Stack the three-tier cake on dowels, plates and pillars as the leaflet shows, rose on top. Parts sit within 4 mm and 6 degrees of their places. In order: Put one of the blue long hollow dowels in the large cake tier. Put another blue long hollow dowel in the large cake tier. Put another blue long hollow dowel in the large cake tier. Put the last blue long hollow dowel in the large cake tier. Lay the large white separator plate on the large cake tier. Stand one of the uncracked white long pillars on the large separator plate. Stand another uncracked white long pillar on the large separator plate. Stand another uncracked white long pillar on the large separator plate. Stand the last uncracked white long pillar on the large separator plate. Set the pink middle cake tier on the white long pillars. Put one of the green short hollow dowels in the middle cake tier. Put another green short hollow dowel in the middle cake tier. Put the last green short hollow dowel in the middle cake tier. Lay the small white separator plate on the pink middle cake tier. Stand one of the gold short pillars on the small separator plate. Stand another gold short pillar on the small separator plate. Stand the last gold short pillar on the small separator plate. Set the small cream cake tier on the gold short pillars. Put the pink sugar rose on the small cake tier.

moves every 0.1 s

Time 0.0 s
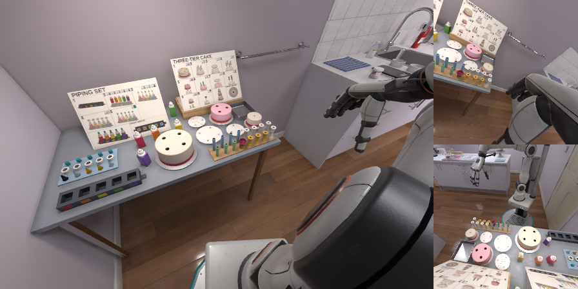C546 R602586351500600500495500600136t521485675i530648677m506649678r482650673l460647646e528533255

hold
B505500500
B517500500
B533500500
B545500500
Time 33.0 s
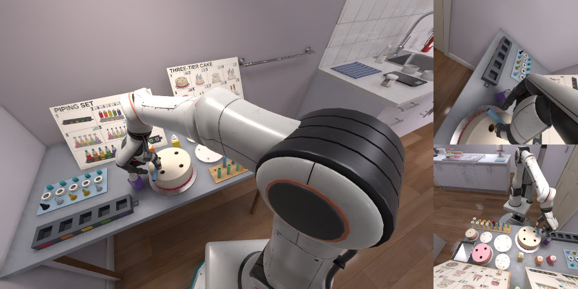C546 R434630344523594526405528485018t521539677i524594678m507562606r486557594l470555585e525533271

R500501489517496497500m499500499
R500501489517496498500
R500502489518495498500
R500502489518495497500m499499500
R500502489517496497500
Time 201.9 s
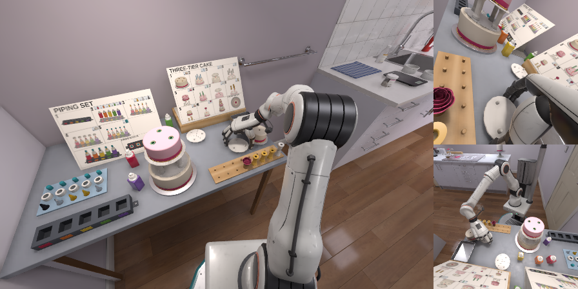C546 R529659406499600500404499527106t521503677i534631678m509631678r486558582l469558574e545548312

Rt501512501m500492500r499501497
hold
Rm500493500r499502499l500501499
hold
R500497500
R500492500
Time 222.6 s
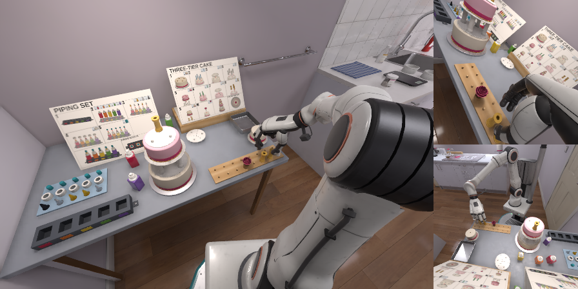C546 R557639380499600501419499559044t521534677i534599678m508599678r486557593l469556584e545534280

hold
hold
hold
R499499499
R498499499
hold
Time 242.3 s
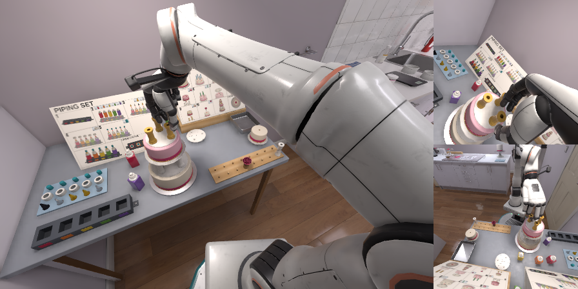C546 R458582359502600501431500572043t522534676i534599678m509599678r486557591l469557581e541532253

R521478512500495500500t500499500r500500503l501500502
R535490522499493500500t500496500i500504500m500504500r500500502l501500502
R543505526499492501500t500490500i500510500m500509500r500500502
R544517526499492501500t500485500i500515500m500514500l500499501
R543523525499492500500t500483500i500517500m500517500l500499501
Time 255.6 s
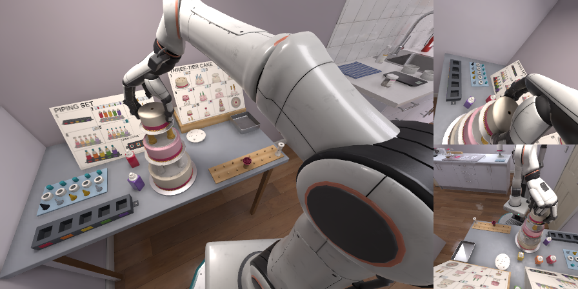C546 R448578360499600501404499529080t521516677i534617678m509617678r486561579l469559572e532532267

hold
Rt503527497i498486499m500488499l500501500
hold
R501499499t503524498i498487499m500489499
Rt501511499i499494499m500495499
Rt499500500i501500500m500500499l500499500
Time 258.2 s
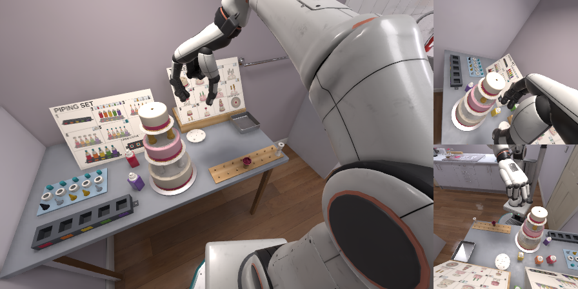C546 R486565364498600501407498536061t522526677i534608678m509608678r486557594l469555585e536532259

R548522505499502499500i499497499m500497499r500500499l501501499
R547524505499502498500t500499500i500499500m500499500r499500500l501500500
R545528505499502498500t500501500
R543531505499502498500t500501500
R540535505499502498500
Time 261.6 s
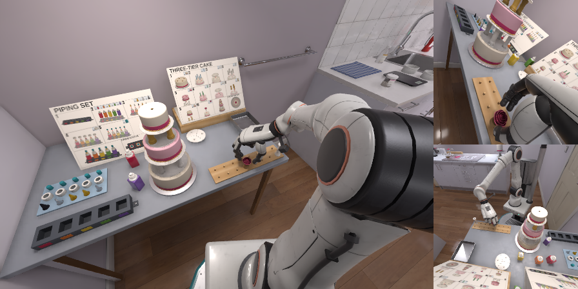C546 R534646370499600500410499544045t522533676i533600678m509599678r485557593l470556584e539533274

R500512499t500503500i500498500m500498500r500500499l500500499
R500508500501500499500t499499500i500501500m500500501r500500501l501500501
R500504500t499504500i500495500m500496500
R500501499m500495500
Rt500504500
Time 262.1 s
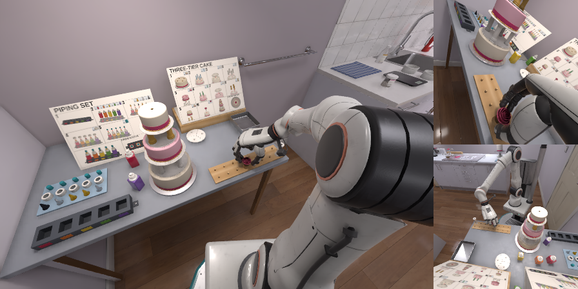C546 R534649370500600500410500544037t521537677i534595678m509595678r486557594l470556585e540533275

Rt500501500i500499500m500499500
Rt501504499i500499499m500499499r500500498l500500499
Rt501508498i499497499m500497498r500500496l500500496
Rt501509498i499496499m500496498r500500496l501500496
Rm500496499r500500496l501501496
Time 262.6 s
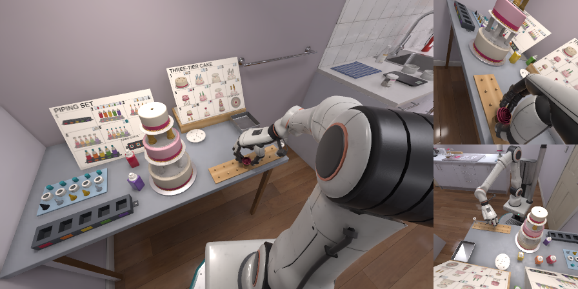C546 R534649370500600501410500544034t522539676i533595678m509595677r486557590l470556581e540533275

Rr500500496l501501496
Ri500496499m500496499r500501496
Rt500508499r500501496l500501497
Rr500501496l500501497
R500497500
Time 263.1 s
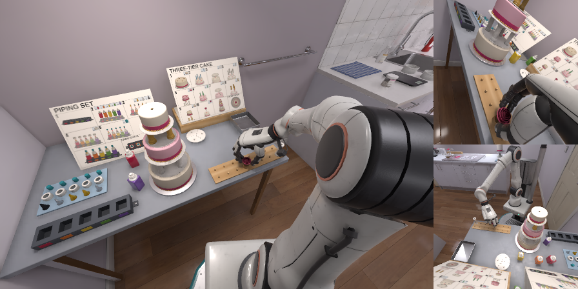C546 R534649370500600501410500544034t521539676i534594677m509594677r486558585l470558576e540533275

R500492500m500495499r500501496l500501497
R500481499
R500469499
R499456499r499502498l500501498
R498448500
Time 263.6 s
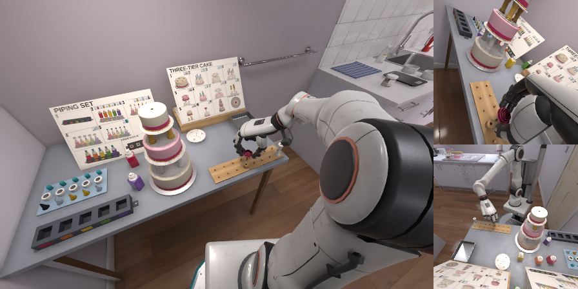C546 R533636370500600501410500544034t521538677i534594677m509594678r486559581l469559573e538532269

R495445499
R492445499
R490445499
R486446498499499500500
R482448497
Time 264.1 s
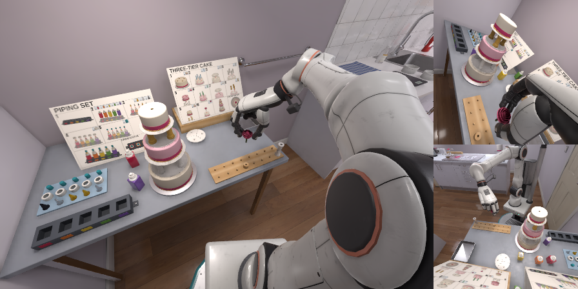C546 R528604369501600501410500543034t521538677i534594677m509594678r486560580l469560572e535532260

R478449497499498501500
R473451497499498501500
R469454497499498500500
R465458496499498500500
R461462495499498501500
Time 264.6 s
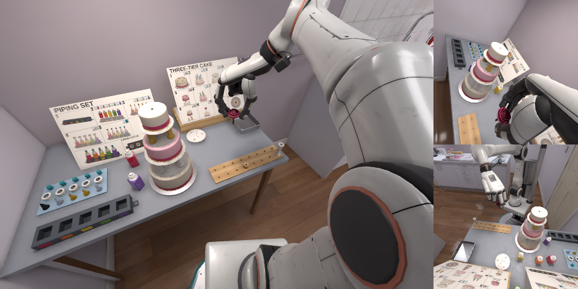C546 R511579367501600500408501540034t521538677i534594677m509594678r486560580l469560572e535532258

R457465495500497501500
R455470494500497501500
R452475494500497501500
R450478494500497501500
R450480494500497502500
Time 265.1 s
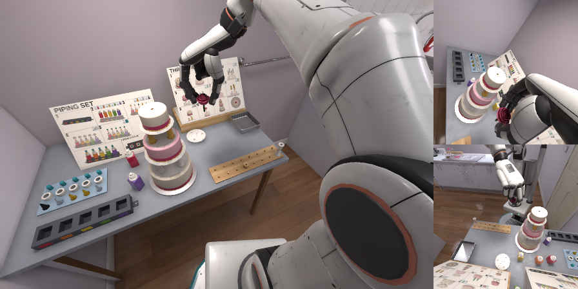C546 R485564364502600499406502535034t521538677i534594677m509594678r486560580l469560572e536532261

R449480493500497502500
R449481493501497502500
R449482494501497502500
R449482494500497502500
R452487494500497501500
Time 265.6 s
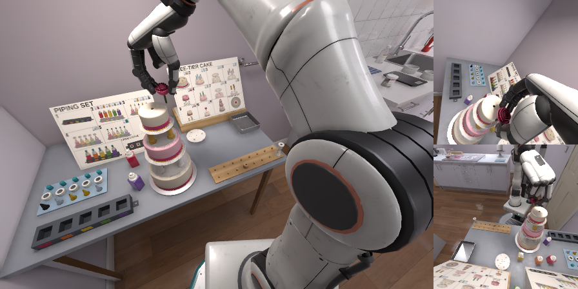C546 R457554361501600499404502530034t521538677i534594677m509594678r486560580l469560572e531532271

R463498495t499509498r500501499
R476505497500499502500
R490504499
hold
hold
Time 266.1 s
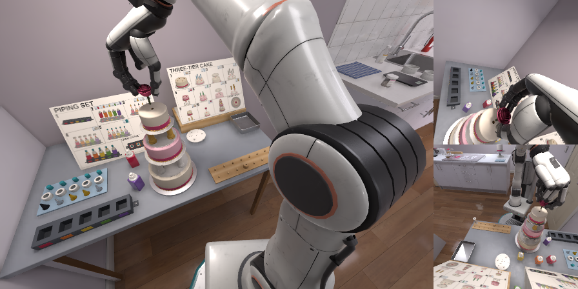C546 R448556360501600499404501528034t521539676i534594677m509594678r486561579l469560572e528533275

hold
R501500500501500501500
hold
R503501499501500501500
R504504499502500502500
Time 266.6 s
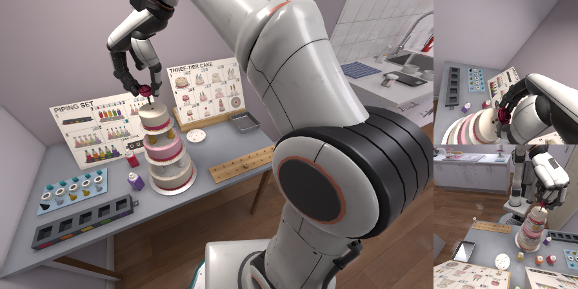C546 R448556360499600500404499528034t521539676i534594677m509594678r486561579l469560572e528533274

R504506498502500502500
R503507498501500502500
R502507499
R502507500
R501508499
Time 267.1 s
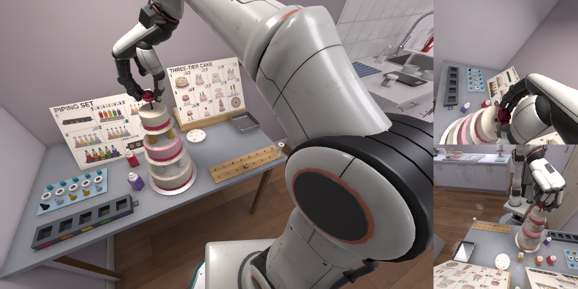C546 R448561360497600502404497528034t521539676i534594677m509594678r486561579l469560572e531532270

R501510499
R501511499
R501511500
R501508499t501509498
hold
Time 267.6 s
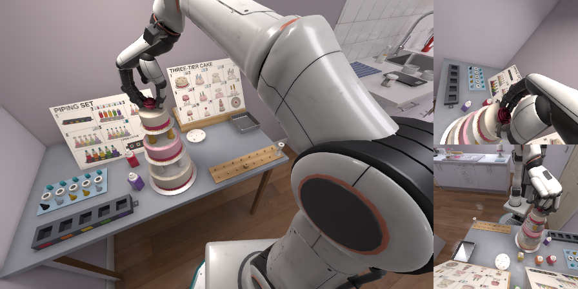C546 R448566360497600502404497528034t521539676i534594677m509594678r486561579l469560572e532532268

hold
R502499500
hold
Rt501506499i500498500m500497499
Rt500501500i500499500m500499500
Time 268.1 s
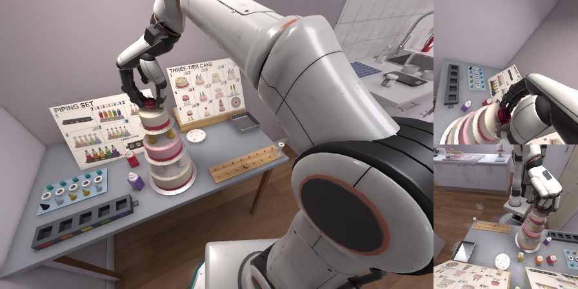C546 R448566360497600502404497528034t521539676i534595678m509594678r486561579l469560572e532532268

Rt500499500i500501500m500501500
Rt500499500i500501500m500502500
Rt500498500i500502500m500502500
Rt500498500i500503500m500503500
Rt500493500i500507500m500507500r500499502l500499502
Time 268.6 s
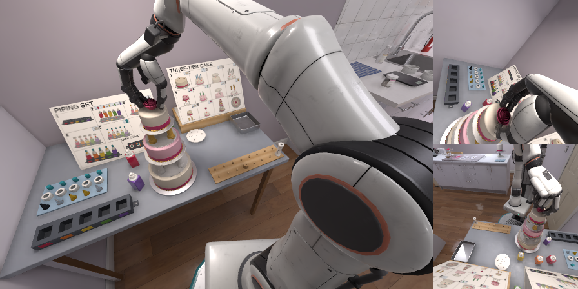C546 R448566360497600502404497528039t521536677i534597678m509597678r486561579l469560572e532532268

Rt500493500i500507500m500508500r500497508l502496504
Rt500494500r500498506l500498506
Rr500496506l502496506
Ri500501500r500499507l501499508
hold
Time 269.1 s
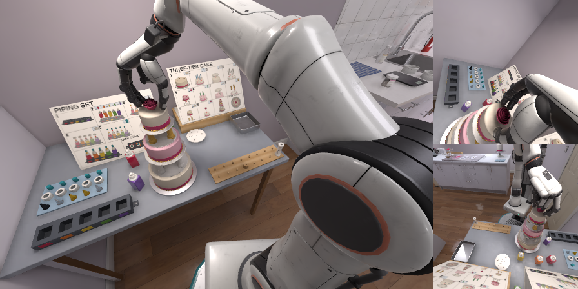C546 R448566360497600502404497528054t521529677i534604678m509605678r486556588l470555580e532532268

R501496499t500497500i500504500m500503500r500501505
R501486499t500495500i500505500m500504500l500500502
R505476498r500500502l500500501
R519474493
R533477487t500497500i499502500m500502500
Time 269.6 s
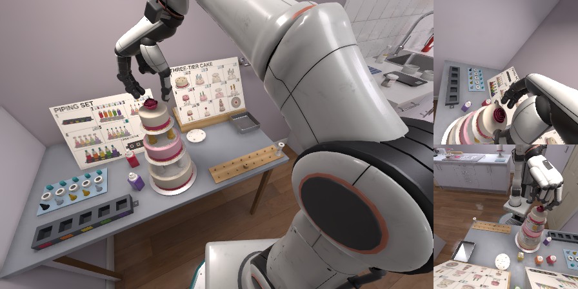C546 R452558359497600502404497528063t521524677i534609678m509609678r486557594l470555585e532532268

R543486483t500492500i499507500m500508500
R544496482t500487500i500513500m500513500
R537500485t501484500i500517500m500517500
R526500489i500512500
R514500495
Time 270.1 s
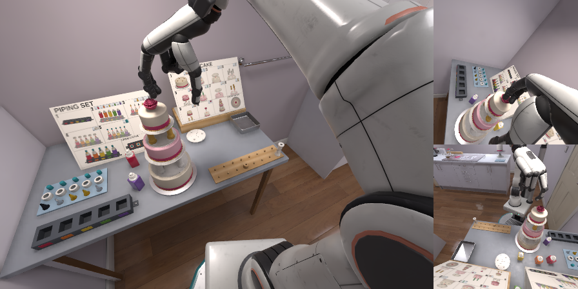C546 R471555351496600503404495528099t522507677i533627678m509627678r486557594l470555585e538532255

hold
Rt500499500
hold
hold
hold
R502500500
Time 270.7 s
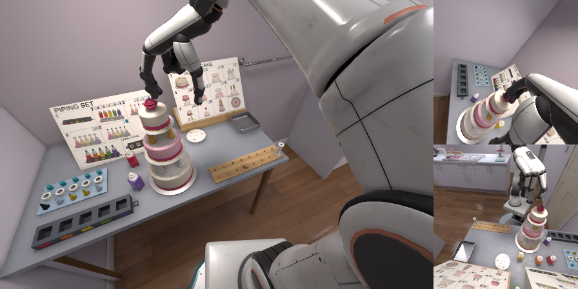C546 R471555351497600502404497528101t522505677i533627678m509628678r486557594l470555585e538532256

hold
hold
hold
R512497496
R525494493
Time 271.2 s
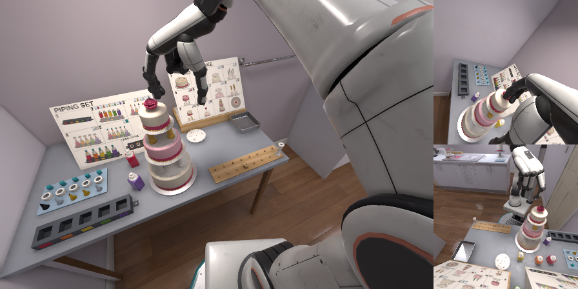C546 R475554350497600502404497528101t522505677i533627678m509628678r486557594l470555585e538532255

R536491491
R541490490
R538490491
R530493493
R517496496
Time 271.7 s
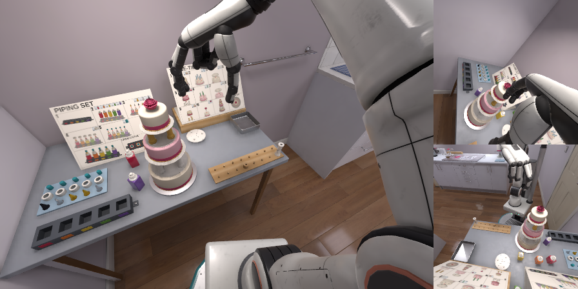C546 R493550345496600503404495528101t522505677i533627678m509628678r486557594l470555585e537533248

hold
hold
hold
hold
hold
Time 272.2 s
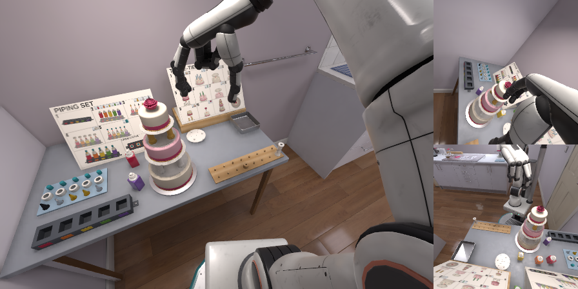C546 R493550345497600502404497528101t522505677i533627678m509628678r486557594l470555585e537533248

hold
hold
hold
hold
hold
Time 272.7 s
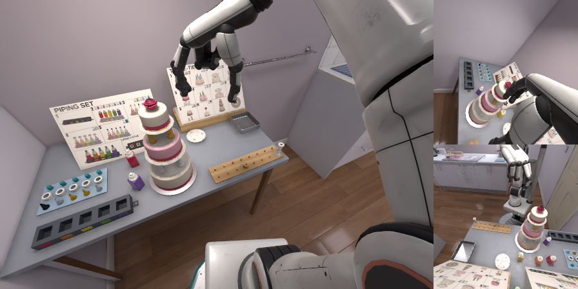C546 R493550345497600502404497528101t522505677i533627678m509628678r486557594l470555585e537533248

done
